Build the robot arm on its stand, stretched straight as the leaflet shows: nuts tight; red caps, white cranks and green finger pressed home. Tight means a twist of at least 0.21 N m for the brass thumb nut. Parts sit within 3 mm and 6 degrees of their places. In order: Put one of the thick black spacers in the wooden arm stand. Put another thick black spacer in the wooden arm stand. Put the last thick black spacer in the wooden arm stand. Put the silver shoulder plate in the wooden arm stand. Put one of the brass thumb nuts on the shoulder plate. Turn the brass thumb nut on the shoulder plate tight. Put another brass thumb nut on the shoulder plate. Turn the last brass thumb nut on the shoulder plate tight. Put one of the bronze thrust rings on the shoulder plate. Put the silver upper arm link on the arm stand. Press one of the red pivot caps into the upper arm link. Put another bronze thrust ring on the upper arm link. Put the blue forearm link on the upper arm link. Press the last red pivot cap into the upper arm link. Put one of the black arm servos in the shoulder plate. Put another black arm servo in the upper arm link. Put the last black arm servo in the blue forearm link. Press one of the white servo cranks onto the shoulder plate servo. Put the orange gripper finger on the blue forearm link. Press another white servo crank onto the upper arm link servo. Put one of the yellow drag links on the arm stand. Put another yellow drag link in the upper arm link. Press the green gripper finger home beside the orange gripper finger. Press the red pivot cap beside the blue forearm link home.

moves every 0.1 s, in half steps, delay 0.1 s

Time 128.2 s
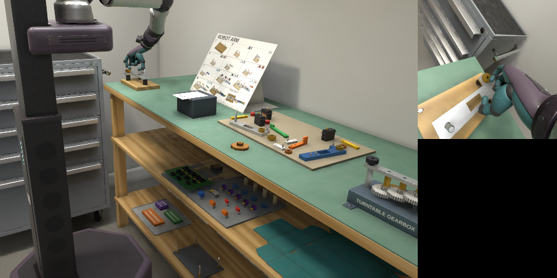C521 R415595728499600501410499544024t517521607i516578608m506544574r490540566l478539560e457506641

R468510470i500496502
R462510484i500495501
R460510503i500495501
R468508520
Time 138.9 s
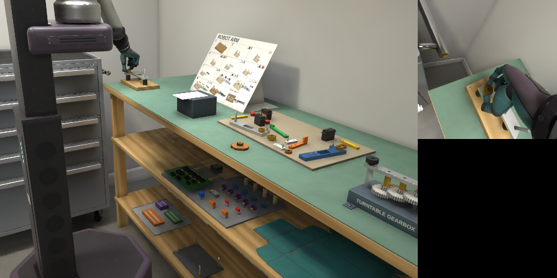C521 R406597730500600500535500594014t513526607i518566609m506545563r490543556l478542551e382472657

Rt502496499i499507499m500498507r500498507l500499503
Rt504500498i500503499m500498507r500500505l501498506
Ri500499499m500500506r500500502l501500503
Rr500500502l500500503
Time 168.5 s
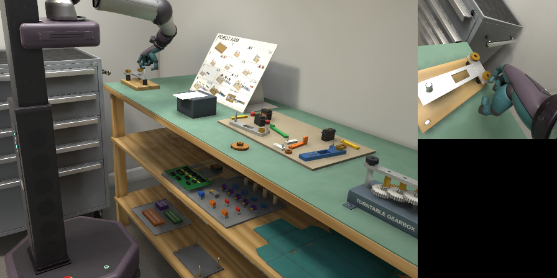C521 R430596737500600500411500545021t517521606i517570606m507544574r490540566l479539560e456519643

R462502484
R460502505i500502501
R468500520i499504502
R476500533i499507503
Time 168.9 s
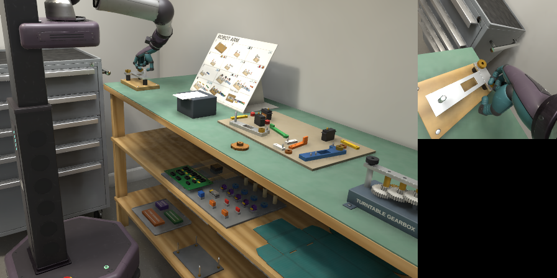C521 R425596733500600500410500544018t517521606i518565605m507544574r490540566l479539560e458518640

R495498541i498509504
R515500545i497509504
R537500538i497508504
R540502513i498502501
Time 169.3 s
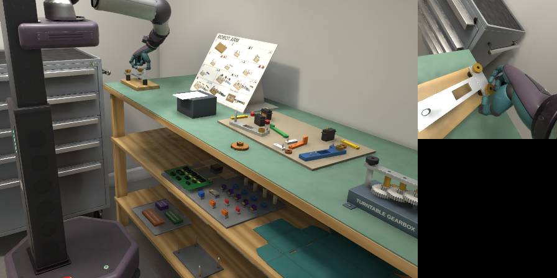C521 R422596738500600500410500543023t517521606i517574608m507544574r490540566l479539560e454519645

R539496491
R531494472i499498499e513504476
R520496461i500495498e519504470
R503498453i501492497e522502461
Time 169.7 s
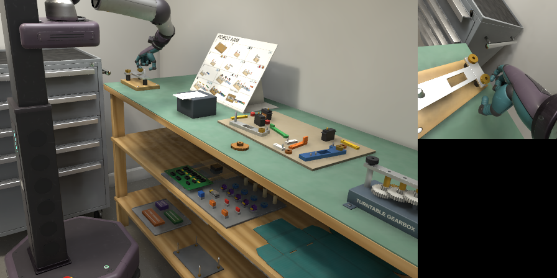C521 R428596740500600500410500544026t517521606i515581610m507544574r490540566l479539560e454519646

R482500450i501489497e520500465
R460502454i501489497e513500476
R446502472i500494498e503502492
R456502501i500499500e492504515
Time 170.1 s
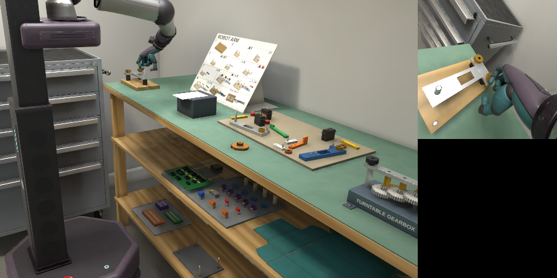C521 R428596734499600500411499545021t517521606i517569606m507544574r490540566l479539560e458519640

R466502522i499501501
R480502533i499503502
R496502537i498506503
R512502535i498507503
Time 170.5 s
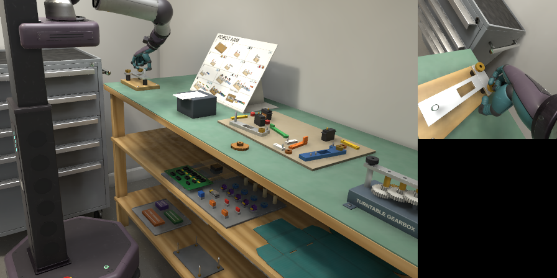C521 R422596735500600500410500543019t517521606i518566605m507544574r490540566l479539560e456519642

R527502525i498508504
R538502512i498507504
R539504493i498506504
R536504478
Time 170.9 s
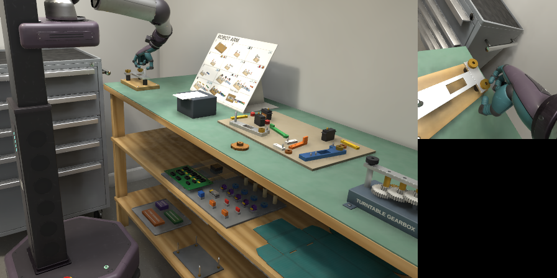C521 R424595740499600500410499543022t517521606i517572606m507544574r490540566l479539560e453519647

R526506465
R511508456i499498502
R493510457i500495502
R474510465i500494501e513504472
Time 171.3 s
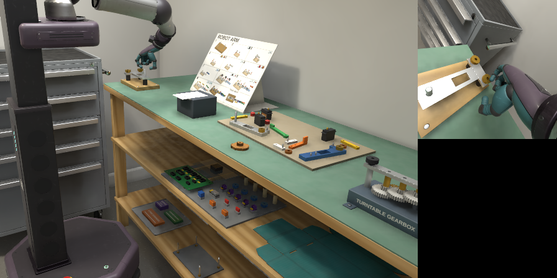C521 R428595737499600501410498544025t517521606i516579608m507544574r490540566l479539560e456519643

R463510478i500494501
R459510497i500495501
R465506514
R475506529i499503502
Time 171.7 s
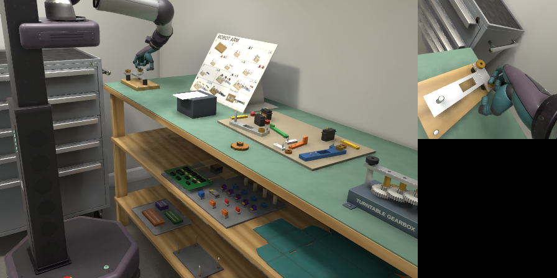C521 R425595734499600501410499544020t517521606i517569607m507544574r490540566l479539560e458519640

R486500532
R495492523i498508503
R493490513i498509504
R487490508i498508503
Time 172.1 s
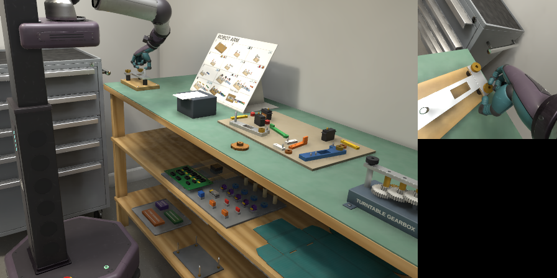C521 R422595738499600500410499543020t517521606i517568607m507544574r490540566l479539560e455519645

R483500506i498506502
R486510504i500499499
R494516499i501497498
R498516498
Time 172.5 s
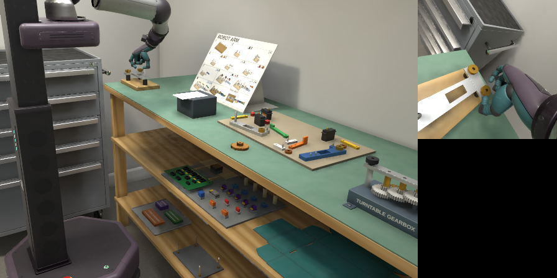C521 R419595740500600500410500543024t517521606i516576610m507544574r490540566l479539560e454518647

hold
R500504498
hold
hold
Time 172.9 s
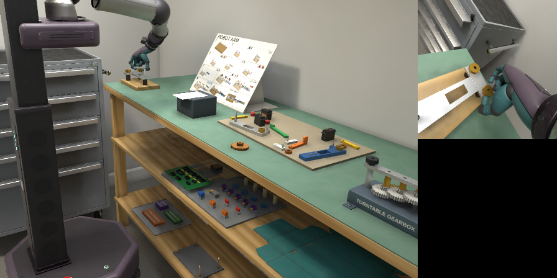C521 R419597740500600500410500543022t517521606i517573608m507544574r490540566l479539560e453519647

hold
R502498496
R504498496
hold
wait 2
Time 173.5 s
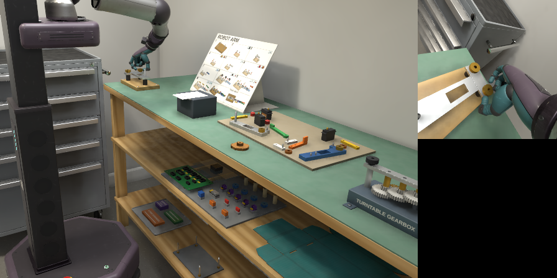C521 R420597740500600500410500543022t517521606i517573608m507544574r490540566l479539560e454519647

Rt500504500i500495500
hold
Rt500504500i500495500
Ri501495500
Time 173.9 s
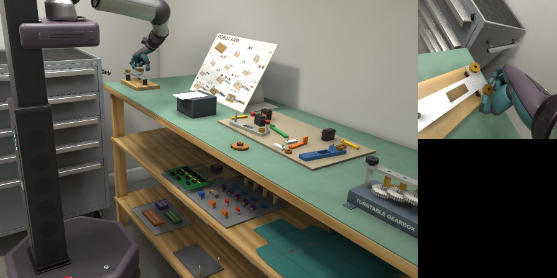C521 R420597740500600500410500543017t517524606i517569608m507544574r490540566l479539560e454519647

Rt501502500i501495500
Rt501502500i501495500
Rt500501500i500499499
Rt500508497i501491495m500500499r500500499l500500499
Rt501518492i503482489m500500497r500500497l501500497
Rt502524488i505476485
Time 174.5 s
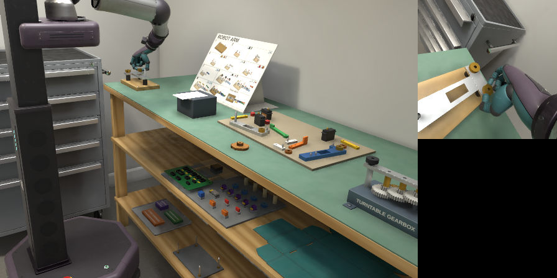C521 R420597740500600500410500543012t517527606i517565608m507544573r490540565l479539559e454519647

Rm500500497r500500497l501501497
Rt503525486i506475484m500500497r500500497l501500497
Ri505475484m500500497r500500497l500500498
Rm500500497r500500497l500500498
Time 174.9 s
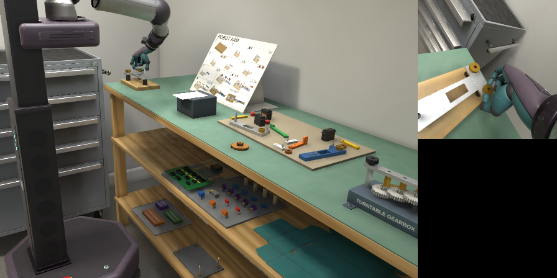C521 R420597740500600500410500544012t517527607i518565608m507544569r490540561l479539555e454519647

hold
Rm500500497r500501497l500501498
hold
R498500496500508500500m500500497l500501498
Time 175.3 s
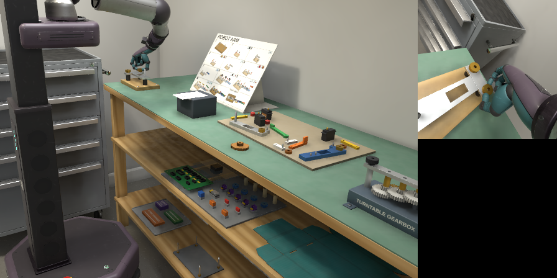C521 R420597740500600500410500544012t518528607i518565608m507544566r491540558l479540553e454519647

R500500496500520500500m500501498r499501499
R500500496500532500500e515496476
R500500496500540500500
R500500496500544500500m500500499r500501499l500501499
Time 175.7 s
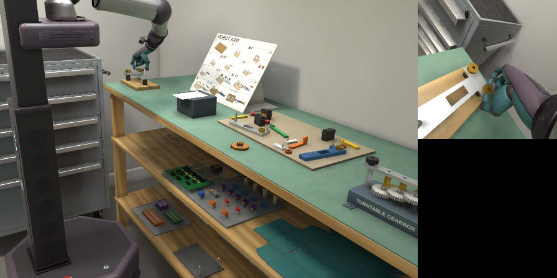C521 R420597740500600500415500553012t517528607i518565608m507545563r490541557l478541552e455518645

R500500496500544500500
R500500498502544500500
R500500498502544500500
R500500498500544500500
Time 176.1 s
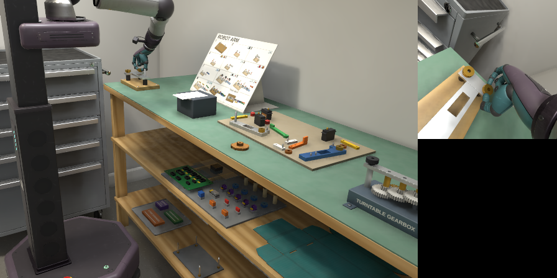C521 R420597739500600500431500572012t516528607i518565608m507545563r490542556l478542551e458515641

R500500498500546500500e504444502
R500500498500546500500
R500500498500546500500
R502500498500538500500
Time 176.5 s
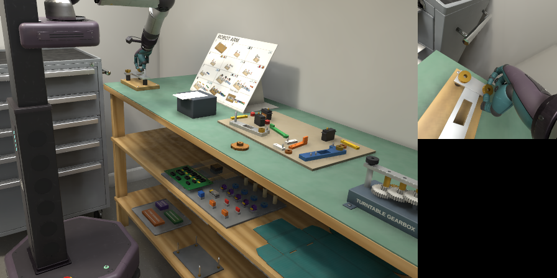C521 R420597739500600500451500587012t515528607i519565608m507545563r490542556l478542551e459506641

hold
R502500498
hold
hold
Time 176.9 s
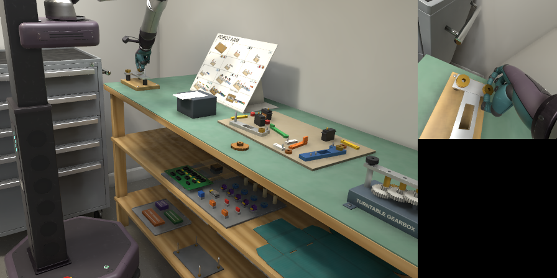C521 R420597739500600500462500593012t514528607i519565608m507545563r490542556l478542551e457497645

hold
R502500498500516500500t507525485r500501500
R502500498500528498500e450412556
R502500498500534498500e436400568
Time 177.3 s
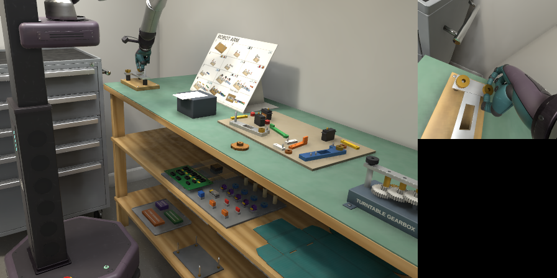C521 R420597739500600500466500594012t514528607i519565608m507545563r490542556l478542551e456495646

R502500496500532500500e444424555
R502500496498528502500
R502500496498530500500e511518491
R502500496498536500500
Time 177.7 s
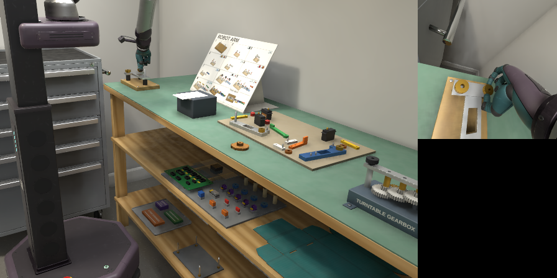C521 R420597739500600500482500598012t514528607i519565608m507545563r490543556l478542551e448482654

R502500496500542498500
R502500496500546498500
R504500498500548498500t509525484i504475484
R504500498500548500500
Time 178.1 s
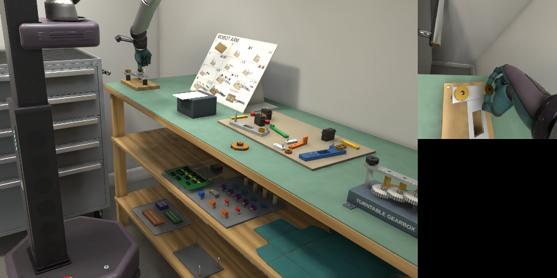C521 R420597739500600500503500600011t512528607i519565608m507545563r490543556l478542551e453490649

R504500498502548500500
R504500496500548500500
R504500496500540498500t511525484
R505500495500528498500
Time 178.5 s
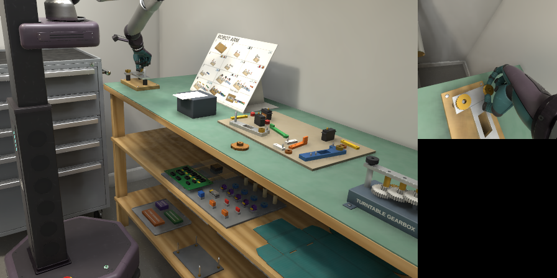C521 R419597739500600500527500596011t511529607i519565609m507545563r490543556l478542551e455497648

hold
hold
Rt513525484
hold
Rt510520489i502479488
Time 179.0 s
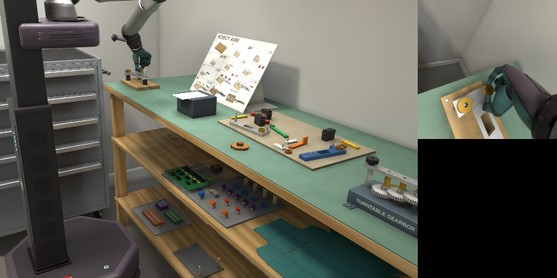C521 R419597739500600501533499594011t511529607i519565609m507545563r490543556l478542551e454498649

Rt504507497i500492497
Rt500499500i500501500
R504500496t499496500i499503500
Rt498494500i499505500
R500498498t501492501i498508499m500499505r500499502l500499504
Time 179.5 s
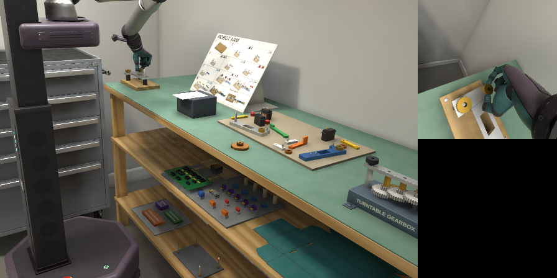C521 R420597739500600501535499594013t511527607i520567609m507545563r490543556l478542551e454498649

Rt504496500i498506499m500499506r500498506l500499503
Rt505499499i498502499m500501507r500499504l501498506
Rt504501499m500500506l500500503
Rm500500505r500500502l500500503
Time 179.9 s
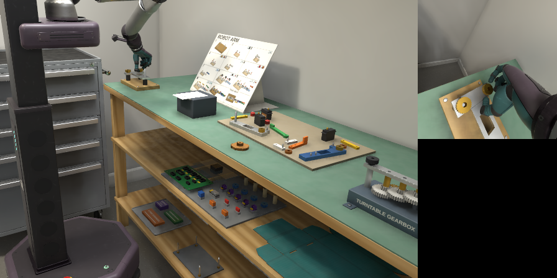C521 R420597739500600500536500593023t514521607i517574608m507544568r490541561l478540554e454498649

Rl500500502
Rm500500502r500500502
Rr500500502
Rr500500502l501500501
Rr500500502
